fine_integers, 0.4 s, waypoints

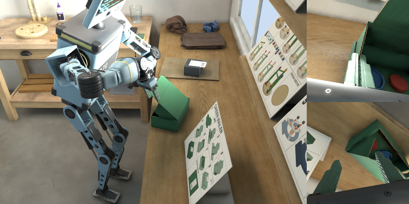R 437 -149 1032, 29 12 -95, -85 49 -20, 64. L 435 102 911, 98 0 -21, 1 -100 3, 2. Base. Camera 916 -1368 1938, -30 76 -58, 94 34 -4
43666,-14878,103153,-14425,24318,-691,6406,43525,10208,91104,24294,419,19566,179,0,0,0

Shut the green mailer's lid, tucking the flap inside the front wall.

44982,-6540,104924,-19047,22726,-1082,6406,43511,10270,91019,24327,479,19432,37,-63,55,6
